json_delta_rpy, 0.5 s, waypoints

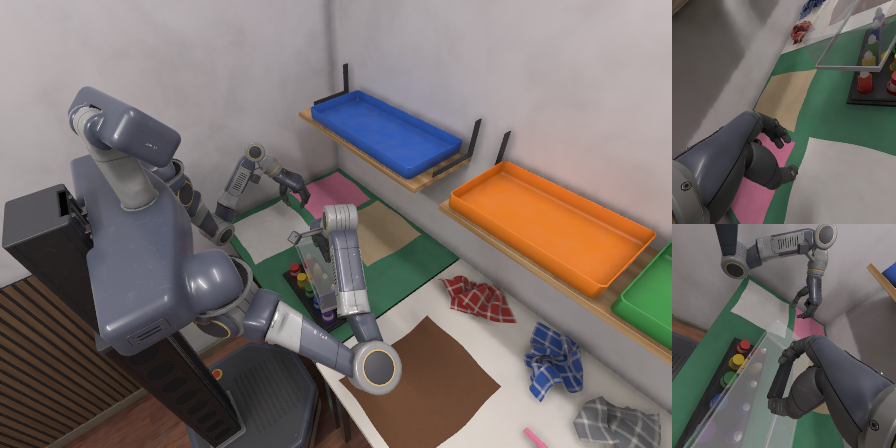R 374 -67 204, 0 0 -100, 20 98 0, 58, tips 13 10 124, 23 77 125, 7 89 126, -10 43 56, -22 42 51. L 449 249 122, 0 -1 -100, -74 67 0, 34, tips 15 -22 124, 24 -71 126, 6 -71 125, -10 -40 66, -22 -39 59. Base. Camera 80 -634 915, 37 62 -69, 82 -56 -6

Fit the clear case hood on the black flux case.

{"right": {"position": {"x": -19.8, "y": 9.4, "z": 1.1}, "rotation": {"roll": 0.1, "pitch": 0.0, "yaw": 8.3}, "grip": 0.45, "thumb": {"thumb_x": 1.9, "thumb_y": 24.0, "thumb_z": -3.0}, "index": {"index_x": -2.1, "index_y": -3.9, "index_z": -0.5}, "middle": {"middle_x": 1.0, "middle_y": -19.3, "middle_z": -3.9}, "ring": {"ring_x": -0.1, "ring_y": 0.3, "ring_z": -0.1}, "little": {"little_x": 0.4, "little_y": 0.0, "little_z": -0.1}}, "left": {"position": {"x": 0.0, "y": 0.0, "z": 0.3}, "thumb": {"thumb_x": -0.1, "thumb_y": -0.1, "thumb_z": 0.0}, "index": {"index_x": 0.0, "index_y": -0.1, "index_z": 0.0}, "middle": {"middle_x": 0.0, "middle_y": 0.2, "middle_z": 0.0}, "ring": {"ring_x": 0.0, "ring_y": 0.1, "ring_z": 0.0}, "little": {"little_x": 0.6, "little_y": 0.0, "little_z": -0.5}}, "base": {"forward": -0.2, "left": 0.0, "turn_left": 0.0}}
